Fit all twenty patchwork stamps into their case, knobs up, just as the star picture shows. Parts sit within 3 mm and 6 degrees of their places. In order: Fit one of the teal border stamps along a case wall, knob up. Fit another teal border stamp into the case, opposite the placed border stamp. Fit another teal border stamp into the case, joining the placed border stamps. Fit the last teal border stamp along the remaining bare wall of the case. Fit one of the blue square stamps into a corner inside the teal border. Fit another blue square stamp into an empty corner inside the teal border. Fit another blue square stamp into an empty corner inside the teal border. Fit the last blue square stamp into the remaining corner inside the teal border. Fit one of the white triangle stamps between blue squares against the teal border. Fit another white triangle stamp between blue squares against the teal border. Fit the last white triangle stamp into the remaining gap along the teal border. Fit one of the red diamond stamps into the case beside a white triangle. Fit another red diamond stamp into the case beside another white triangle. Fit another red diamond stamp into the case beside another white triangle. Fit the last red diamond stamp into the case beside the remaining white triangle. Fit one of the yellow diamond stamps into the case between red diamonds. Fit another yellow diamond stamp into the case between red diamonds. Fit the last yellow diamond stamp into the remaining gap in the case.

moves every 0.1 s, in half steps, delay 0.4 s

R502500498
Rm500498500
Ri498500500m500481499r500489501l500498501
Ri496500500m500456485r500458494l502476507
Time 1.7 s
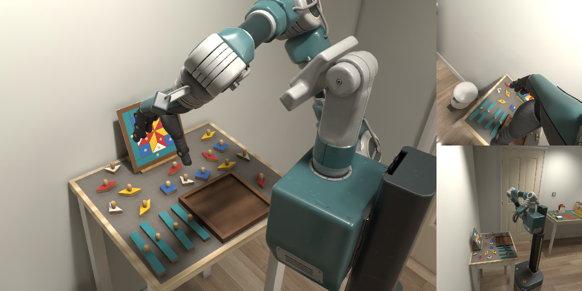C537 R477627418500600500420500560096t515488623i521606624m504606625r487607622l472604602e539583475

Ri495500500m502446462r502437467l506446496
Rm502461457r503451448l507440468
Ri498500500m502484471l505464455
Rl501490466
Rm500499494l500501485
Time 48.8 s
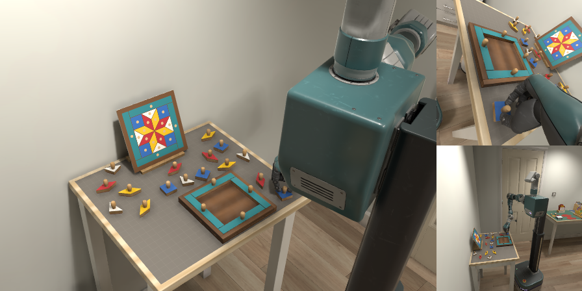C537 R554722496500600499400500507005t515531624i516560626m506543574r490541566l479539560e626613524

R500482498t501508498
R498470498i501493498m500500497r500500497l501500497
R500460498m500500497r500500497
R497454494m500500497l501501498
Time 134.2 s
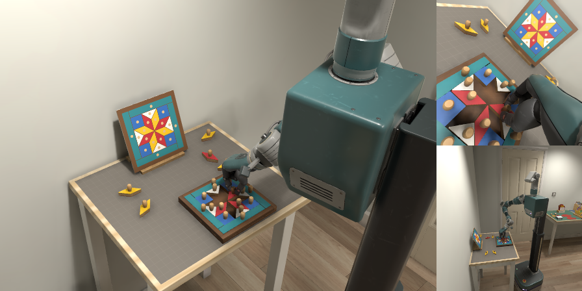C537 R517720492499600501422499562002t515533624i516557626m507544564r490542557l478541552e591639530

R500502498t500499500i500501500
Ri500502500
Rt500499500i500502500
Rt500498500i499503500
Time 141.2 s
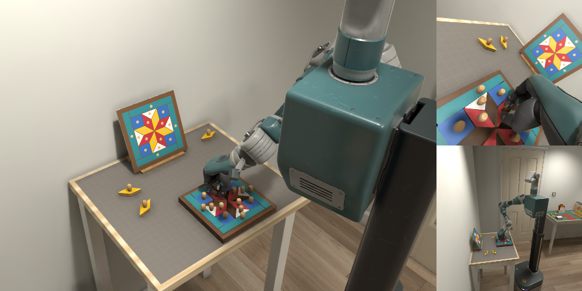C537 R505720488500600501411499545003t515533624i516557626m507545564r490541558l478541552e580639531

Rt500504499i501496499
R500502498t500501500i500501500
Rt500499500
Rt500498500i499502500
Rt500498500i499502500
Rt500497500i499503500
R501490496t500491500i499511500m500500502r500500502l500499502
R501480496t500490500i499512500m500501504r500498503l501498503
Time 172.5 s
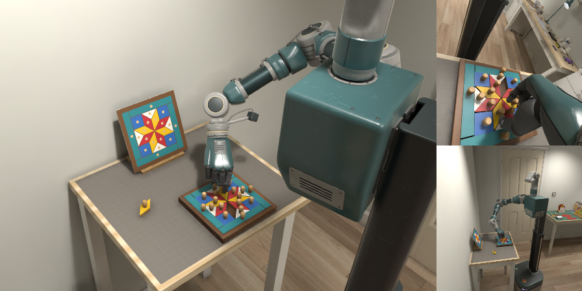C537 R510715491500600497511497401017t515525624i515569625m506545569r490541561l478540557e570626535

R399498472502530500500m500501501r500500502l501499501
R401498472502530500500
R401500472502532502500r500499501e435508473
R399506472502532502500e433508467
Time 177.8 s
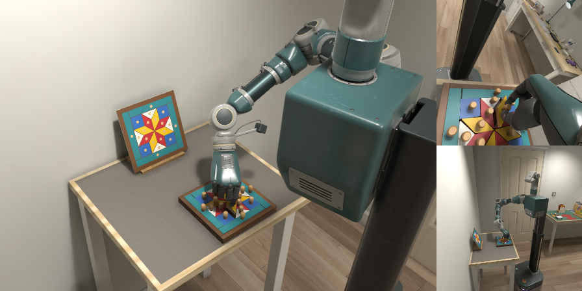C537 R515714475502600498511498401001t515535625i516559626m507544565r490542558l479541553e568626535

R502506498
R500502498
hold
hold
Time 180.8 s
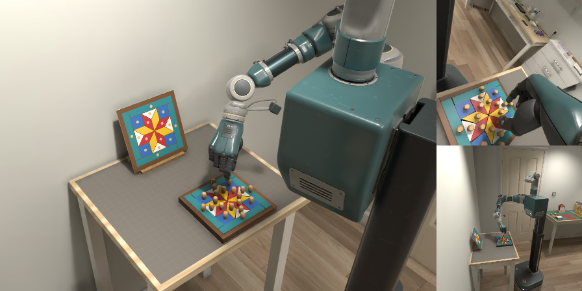C537 R513698485500600498468499405016t515525625i516568626m506543573r490540566l478539559e586614537

R496494525502538500500
R496500527500538500500
R496500525500538500500
R496500525502538500500
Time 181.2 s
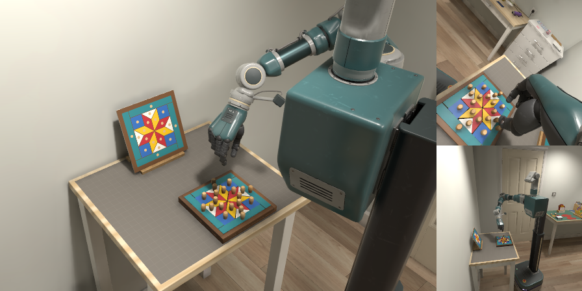C537 R512690492500600499439499421016t515525625i516568626m506544574r490540566l478539559e595611536

R496500525502538500500e516492496
R496500525502538500500
R495498523502536500500
R497498519500530500500
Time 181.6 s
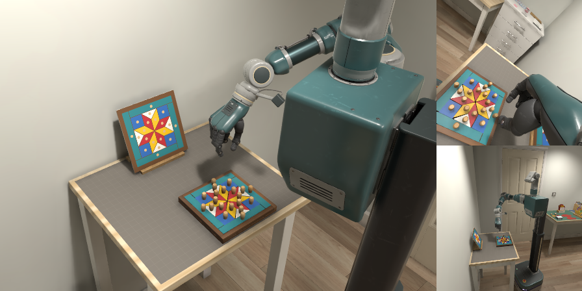C537 R511689497500600499421499438016t515525625i516568626m506544574r490540566l478539559e601610535

R498498512500520500500
R499500504500510500500
R500500498502504500500
hold
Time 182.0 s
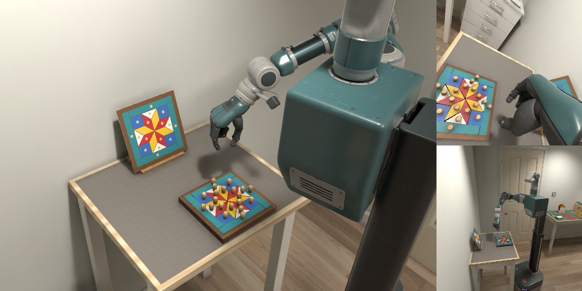C537 R510689504500600500406500466016t515525625i516568626m506544574r490540566l478539559e604609534

hold
R499500496500500500500
hold
hold
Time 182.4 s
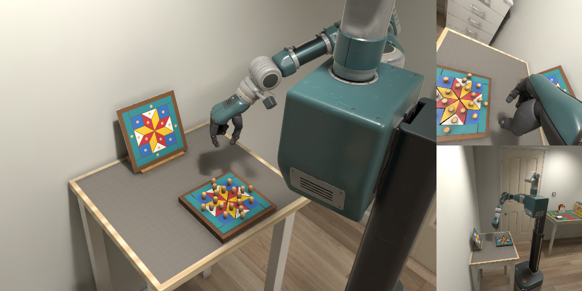C537 R509689506500600500403500475016t515525625i516568626m506544574r490540566l478539559e605609534

hold
hold
hold
hold
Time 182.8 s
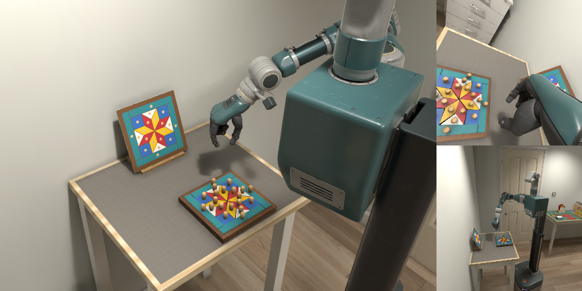C537 R509689506500600500403500475016t515525625i516568626m506544574r490540566l478539559e605609534

hold
hold
hold
hold
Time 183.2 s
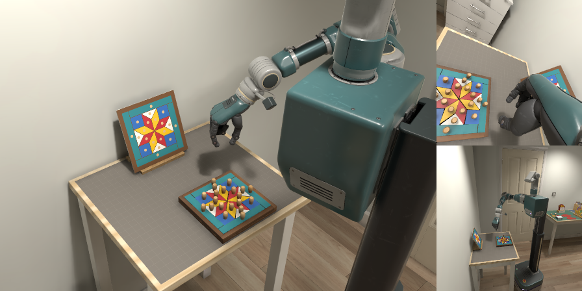C537 R509689506500600500403500475016t515525625i516568626m506544574r490540566l478539559e605609534

done
